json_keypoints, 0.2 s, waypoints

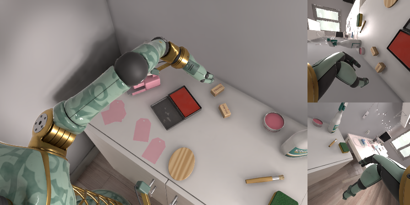R 402 28 229, 0 0 -100, 100 0 0, 81, tips 13 -10 103, 18 89 104, 3 90 105. L 404 505 124, 38 47 -80, -82 56 -6, 23, tips 13 -15 104, 13 -64 105, 5 -36 63. Camera 378 7 922, -13 42 -90, 98 19 -6
{"right": {"points": [402.3, 28.7, 349.3, 351.8, 28.5, 229.3, 452.4, 28.5, 229.2], "thumb": [12.6, -10.3, 103.3], "index": [17.8, 89.0, 104.3], "middle": [3.4, 89.6, 105.3]}, "left": {"points": [358.4, 448.6, 220.1, 385.9, 517.0, 123.0, 421.4, 492.7, 125.5], "thumb": [12.7, -14.6, 104.2], "index": [13.0, -64.3, 104.9], "middle": [5.1, -36.3, 62.6]}}

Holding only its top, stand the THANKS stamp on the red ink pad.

{"right": {"points": [402.5, 28.6, 349.2, 351.9, 28.4, 229.3, 452.5, 28.4, 229.1]}, "left": {"points": [384.9, 451.3, 179.4, 423.6, 526.6, 91.6, 456.8, 498.5, 92.9], "thumb": [12.8, -14.2, 104.3], "index": [13.0, -64.5, 104.9], "middle": [5.1, -36.3, 62.7]}}
